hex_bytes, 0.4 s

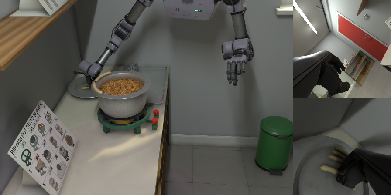R -414 1098 2037, 0 100 0, 10 0 99, 11, tips 15 34 124, 22 60 125, 5 60 125, -12 41 61, -27 39 55. L 358 721 1340, -8 75 -66, 46 61 64, 34, tips 15 -23 124, 23 -71 126, 5 -72 126, -11 -40 66, -27 -38 59. Base. Camera 1122, -2 51 86, 100 4 0

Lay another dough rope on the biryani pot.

77F5F15648A97C4561FFF800800800800800800800800800800800800800800800800800800800800800A55800800800800800800800800800800800800800800800800800800
